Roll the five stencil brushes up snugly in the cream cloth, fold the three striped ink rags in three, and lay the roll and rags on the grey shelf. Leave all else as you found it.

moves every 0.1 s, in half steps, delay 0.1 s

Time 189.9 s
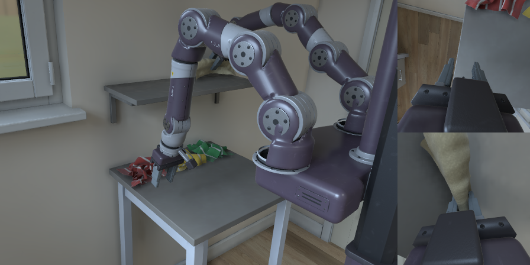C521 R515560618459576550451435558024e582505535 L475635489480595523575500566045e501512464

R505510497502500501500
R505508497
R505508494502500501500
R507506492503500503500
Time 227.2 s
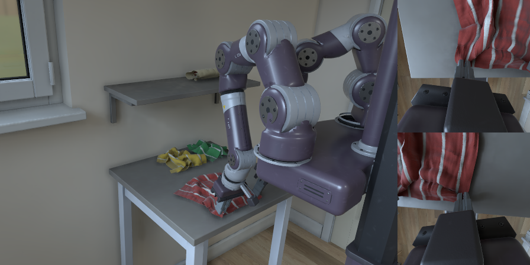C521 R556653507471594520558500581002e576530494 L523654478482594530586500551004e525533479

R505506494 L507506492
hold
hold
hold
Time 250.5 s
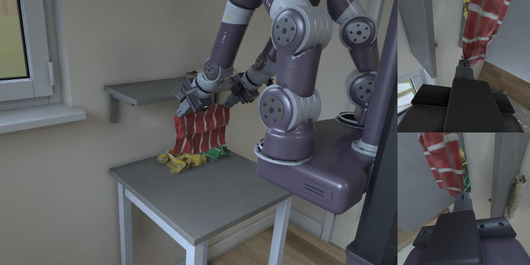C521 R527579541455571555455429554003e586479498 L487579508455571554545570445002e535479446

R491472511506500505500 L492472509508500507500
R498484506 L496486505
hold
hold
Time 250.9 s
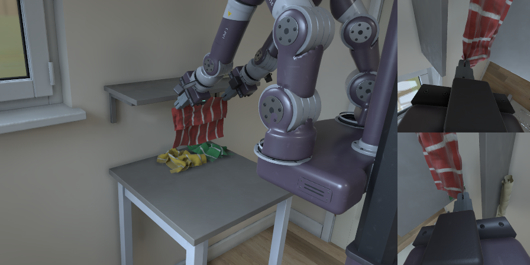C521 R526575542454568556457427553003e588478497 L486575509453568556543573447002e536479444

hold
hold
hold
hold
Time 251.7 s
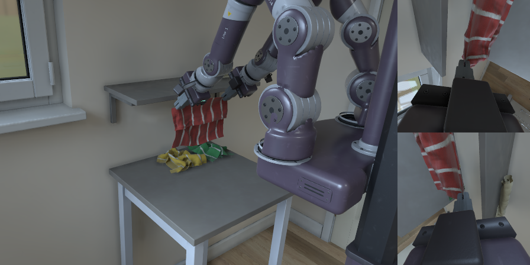C521 R526575542453568557457426552003e588478497 L486576509453568556543573447002e536479445

hold
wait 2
R503496500
R503488500e500490500 L503490497e500490500
R503476500e500478500 L503476497e500478500
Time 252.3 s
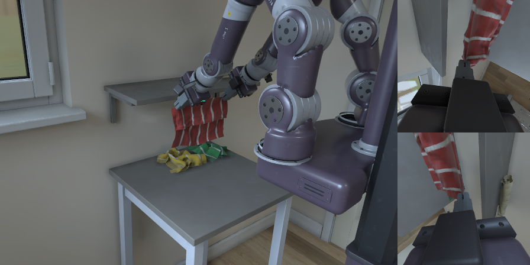C521 R526575542453568557457426552003e588478497 L486576509453568556543573447002e536479445

R501464498e499466502 L501464498e499464502
R503454497e503458500 L501454498e501458498
R504444498e508452497 L501444498e505452494
R503446500e507452498 L503446497e505452494
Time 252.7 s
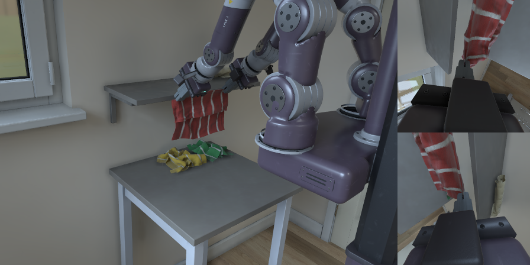C521 R526565542453568557457426552003e589469497 L485566509453568556543573447002e536470444

R503452500e502454501 L503450500e501454498
R501456498e497456500 L501456498e499456502
R501456498e499456502 L501456498e499456502
R501454498e500456500 L501454498e500456500
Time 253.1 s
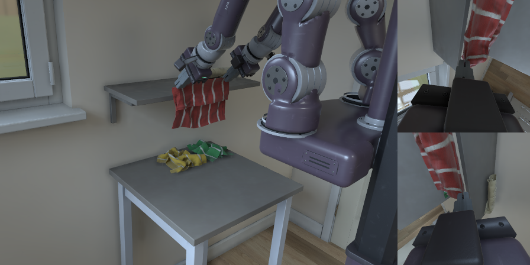C521 R526556542453568557457426552003e589459497 L486556509453568556543573447002e537460443

R503456500e500458500 L501454498e500458500
R503454500e502456501 L501454498e501456498
R503456500e500456500 L503454500e500458500
R504456498e500456500 L503456500e500458500
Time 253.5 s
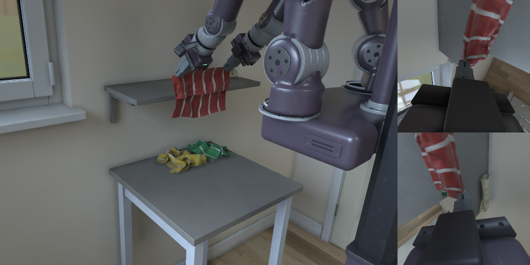C521 R526546542453568557457426552003e589450497 L486547509453568556543573447002e537451443

R504456498e500458500 L501456498e500458500
R501456498e500456500 L501456498e499456502
R501456498e499458502 L503456497e499456502
R501458498e499458502 L503458497e499458502
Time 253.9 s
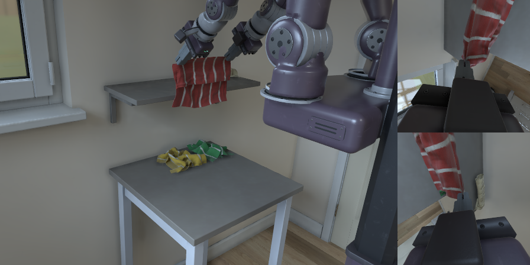C521 R526538542453568557457426552003e589441497 L486538509453568556543573447002e537442443

R503460500e496460502 L501460498e497460503
R503470500e489464504 L501468498e492464509
R503482500e492476503 L501482498e493478508
hold
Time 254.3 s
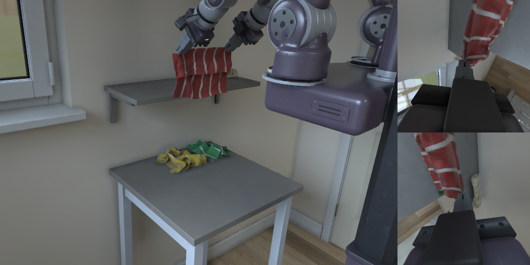C521 R526532542453568557457426552003e588434498 L486532509453568556543573447002e536435445

hold
hold
hold
hold
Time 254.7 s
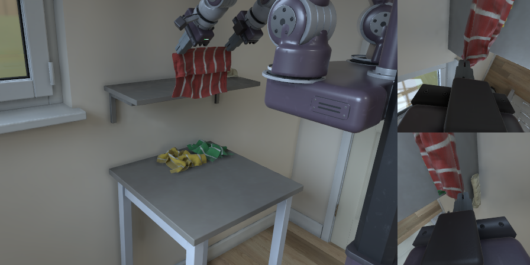C521 R526532543453568557457426552003e588434497 L485532509453568556543573447002e536435445

hold
hold
hold
hold
hold
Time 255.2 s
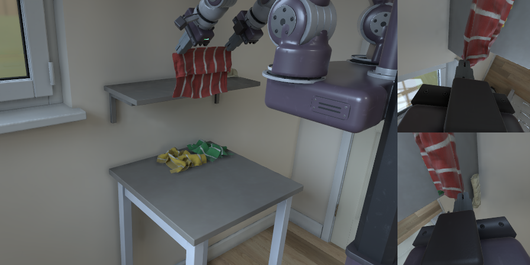C521 R526532543453568557457426552003e588434497 L485532509453568556543573447002e536435445

hold
hold
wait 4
R499494502 L499494504
R493490508502500501500 L495492509502498501500
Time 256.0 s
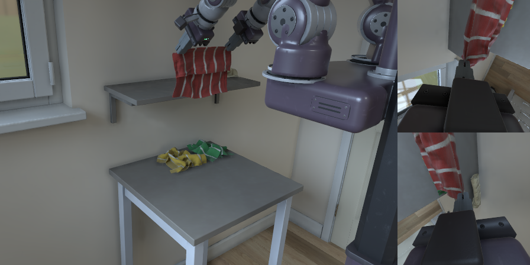C521 R525531543453568557457426552003e588434497 L485532509453568556543573447002e536435445

R488486516503500503500 L487488515503498503500
R483484522503500503500 L480484523505500504500
R478482528505500504500 L478482528505500504500
R477484530505500504500 L477484530506500502500
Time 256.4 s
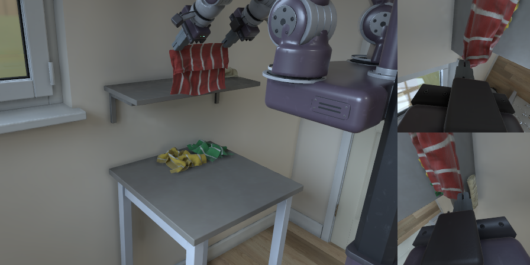C521 R522529547452566558458425551003e587435499 L481529514452566558542575449002e534436447

R474484530505500504500 L475486532506500502500
R475488529505500504500 L474490530505500504500
R477492530505500504500 L474492530505500504500
R475494532505500504500 L475496529505500504500
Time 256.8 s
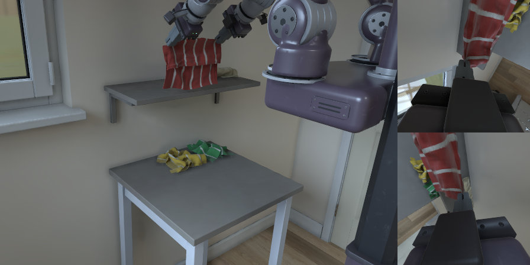C521 R516527554450563560460422549003e584436502 L476528521451563560541577452002e531437450

R474498530 L474496530505500504500
R474500530503500503500 L474496530
R474498530503500503500 L474498530503500503500
R475498532503500503500 L474500530503500503500
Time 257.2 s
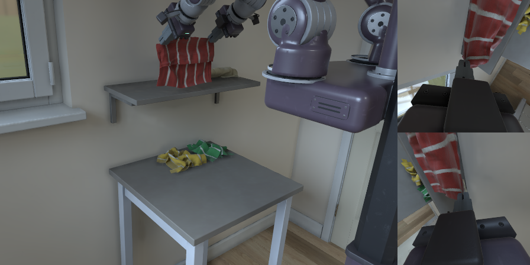C521 R510527561450561561461421547003e580440505 L470528528450561561539579453002e527440455

R475500532503500503500 L472500532505498504500
R475502532505500504500 L474500530
R474502530 L477502530503500503500
R475504529 L475504529
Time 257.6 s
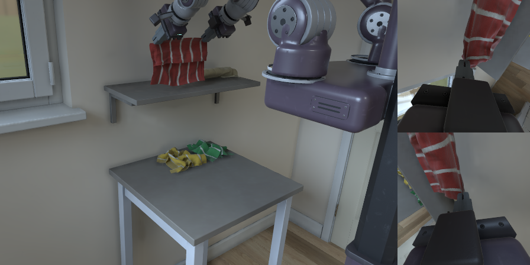C521 R504527568449559562462419546003e576444509 L464529534448559562538581455002e523444460

R475508529502500501500 L475506529502500504500
R477510530503500503500 L475510529
R478514528 L478514528502500501500
R479516527 L476518527
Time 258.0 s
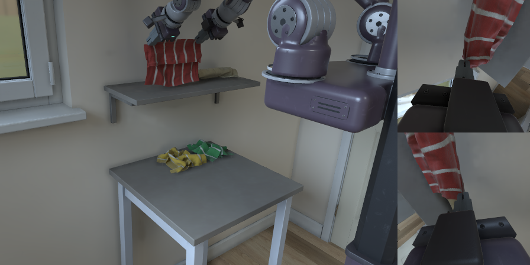C521 R498530574448558563463419545003e572449513 L458531541448558562537581455002e519449465

R478518526502500501500 L478518526502500501500
R478518526 L479518524
R479520524 L479520524
R482522524 L479522524
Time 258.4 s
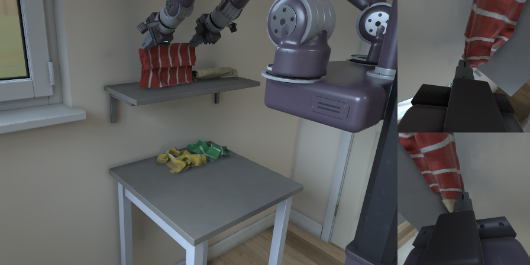C521 R493535580448558563463418545003e568455517 L453536547448558563537582456002e515455469

R482524524 L480524523
R482526524 L482524524
R482526524 L482524524
R482524524 L480524523
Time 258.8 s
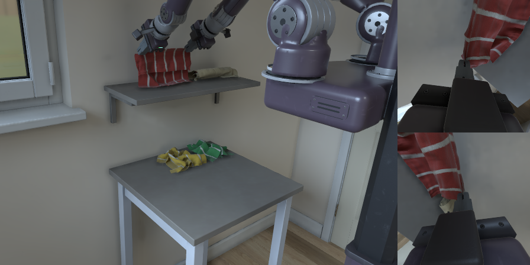C521 R489540585448558563463418545003e564462521 L448541552448558563537582456002e511462474

R480524523 L480524523
R480524523 L480524523
R482524521 L480522523
R482524524 L480522523
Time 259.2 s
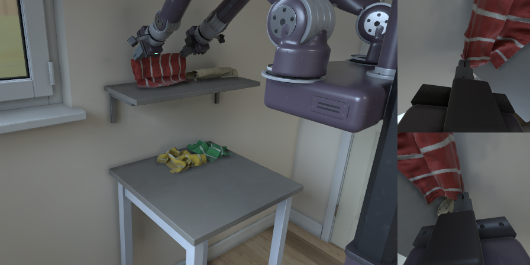C521 R484546590448558563463418545003e561470524 L444547557448558563537582456002e508469478

R483522522 L482522521
R484520521 L484520518
R488514514 L488514514
R493510508 L493508508
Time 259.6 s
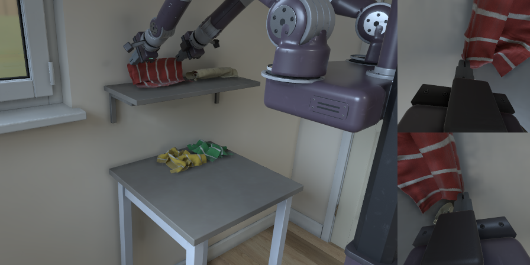C521 R480551595448558563463418545003e558478527 L440552562448558563537582456002e506476481

L499502502
hold
hold
L503498497
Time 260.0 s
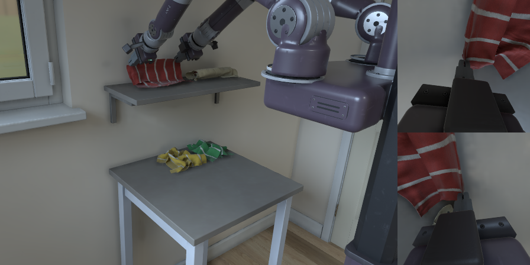C521 R479551596448558563463418544003e558479527 L439552562448558563537582456002e505477481

hold
hold
R506498500 L501498498
R507498498
hold
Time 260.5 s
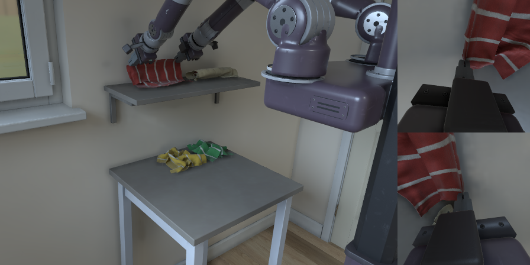C521 R480551596448558563463418544003e558479527 L439552562448558563537582456002e505478481

hold
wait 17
R507498495 L505498494
R511500491 L508498491
R515502486 L513498485
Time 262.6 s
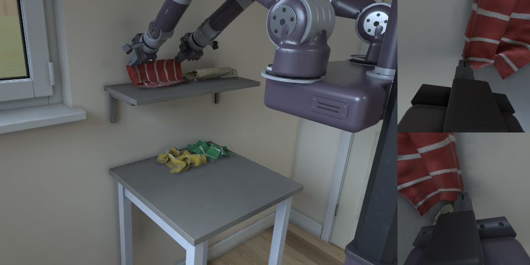C521 R480551595448557563463418544003e558478527 L440552562448558563537582456002e505477481

R519504482 L517500480
R521504479 L518502479
R524506478 L520502477
R524506478 L520504477
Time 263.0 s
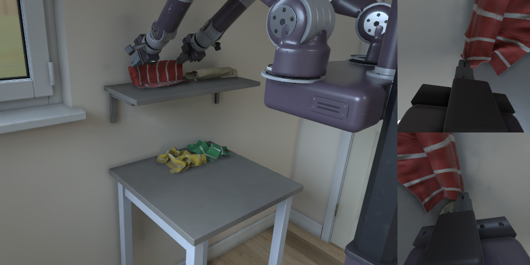C521 R483552592448557563463418544003e559475526 L443553558448557563537582456002e507474479

R522508477 L521508479
R521510479 L520508480
R520512480 L518512479
R520514480 L517512480
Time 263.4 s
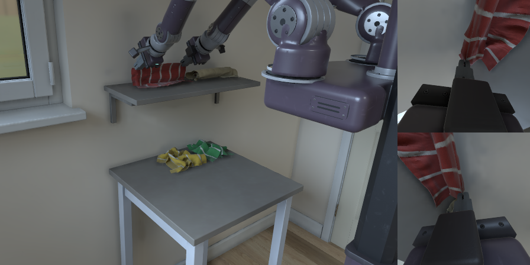C521 R487554587448557563463418544003e560473524 L446555554448557563537582456002e508472478

R517514480 L517516480
R516516482 L516518482
R516518485 L516518485
R516520485 L515520486
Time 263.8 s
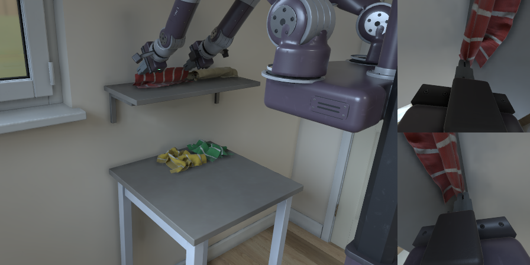C521 R490558584448557563463418544003e559473523 L449559551447557563537582456002e508472478

R515522486 L515522486
R513520488 L512522486
R512524489 L510522488
R509522492 L508522491
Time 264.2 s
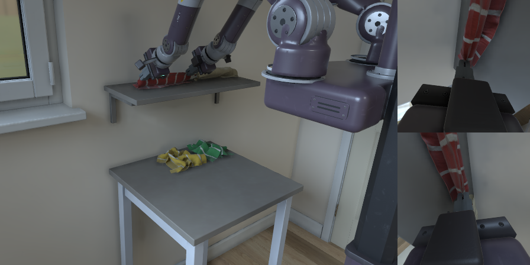C521 R492562581448558563463418544003e559474523 L452563548447557563537582456002e508474478

R508522494 L505520494
R505516497 L505516497
R504512498 L504512498
hold
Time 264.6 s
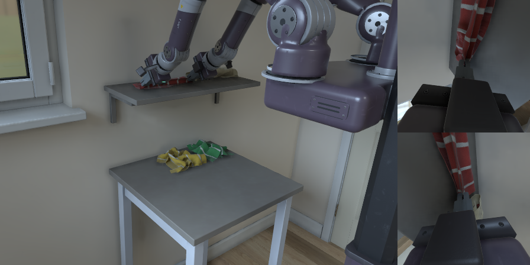C521 R493567580448558563463418544003e558477523 L453568547448558563537582456002e508477479

hold
L503496497
hold
hold
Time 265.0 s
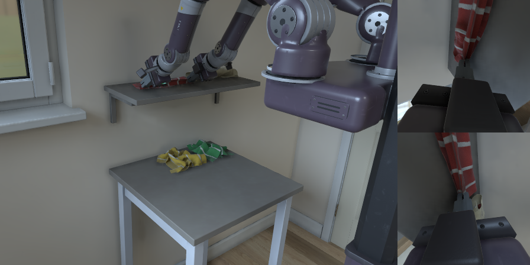C521 R493568580448558563463418544003e558478523 L453568547447558563537582456002e508477479

hold
hold
hold
R501496498
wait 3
R505498497 L504498495
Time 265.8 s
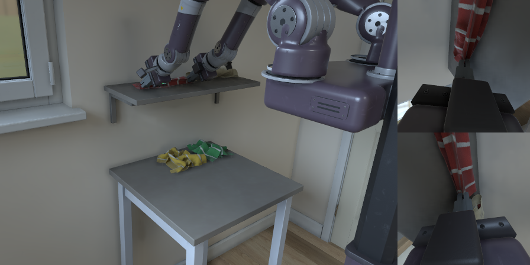C521 R493567580448558563463418544003e558477523 L453568547447558563537582456002e508477479

R507498495500500500510 L505498494500500500510
R505496497 L504494495
R503494500500500500516 L501492498500500500517
R501492498 L503492500
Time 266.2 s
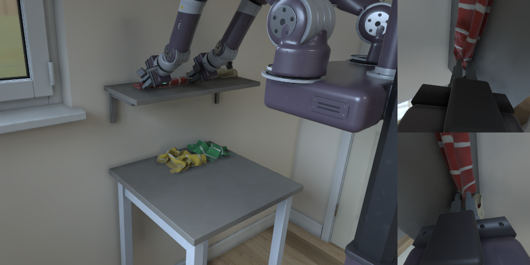C521 R493567580448558563463418544020e558477523 L453568546448558563537582456020e508476479

R501490498500500500504 L503492500500500500503
R507488492 L508488494
R513486488 L512486486
R521480479 L521480479
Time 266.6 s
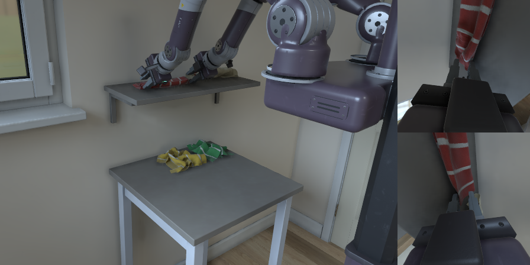C521 R494565579448558563463418544024e558474522 L454566546448558563537582456023e509474478

R528474471502500501504 L528474471502500501505
R533466462 L534466464
R538462456500500500500 L538464456500500500500
R540462458 L538464456
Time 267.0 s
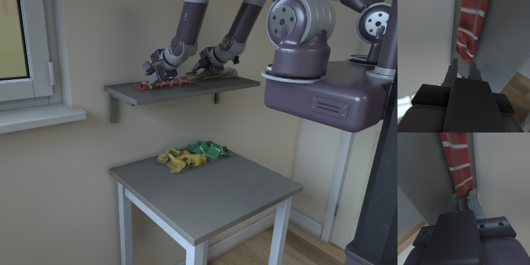C521 R500559572448557563464418544028e561466518 L460560538447557563537582456028e512466474

R536470462 L536468462
R525478471 L526478473
R517486483 L516486482
R509494492 L508494491
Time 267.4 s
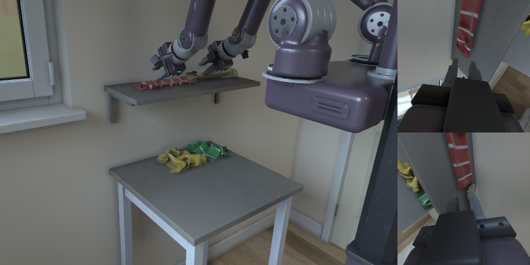C521 R506554566448557563464418544028e564460515 L465555532447557563537582456028e515461471

hold
R501498498
hold
hold
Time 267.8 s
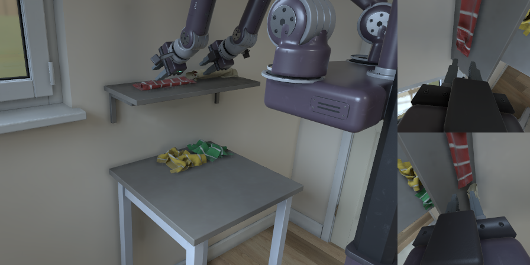C521 R506554565448557563463418544028e565459514 L466555532447557563537582456028e516460470

hold
L503496500
L503496500
hold
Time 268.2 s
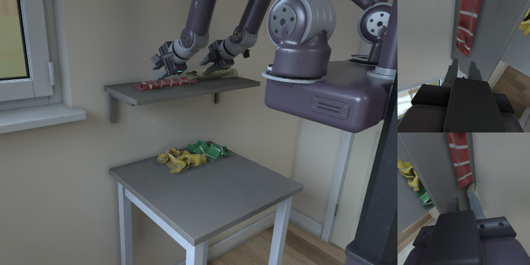C521 R506554565448557563463418544028e565459514 L466555532447557563537582456028e516460470

hold
R511498491496502502500 L511498491501498496500
R520498483492504506503 L521498479505496491503
R533500471486508509500 L536500465507492485500
R546504463481510513500 L546502456510488479500
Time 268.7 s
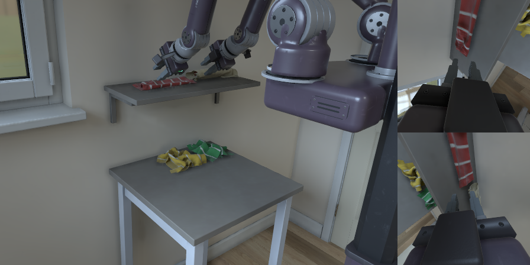C521 R508554563448558562467419548031e566457513 L468555529449558563541581459031e517458468

R551508460477512514500 L552506455511486475500
R548510463476514516500 L550510458511486472500
R541514472476516516500 L542510467509484471500
R534516482474518515500 L534512476508484472500
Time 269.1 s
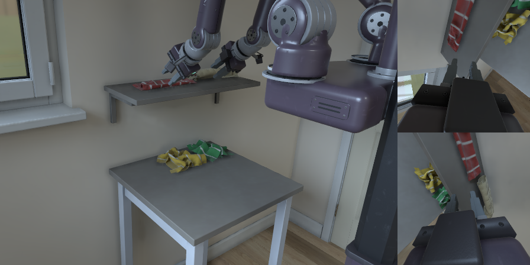C521 R518556555447562557480425563031e569455512 L478556520453562563559575470031e520454465

R529520488473518513500 L527518487507484474500
R528524492474518512500 L525524490508484472500
R527530494475518513500 L525530493508482472500
R527534494475518513500e490516523 L524534494507482474500e499510507
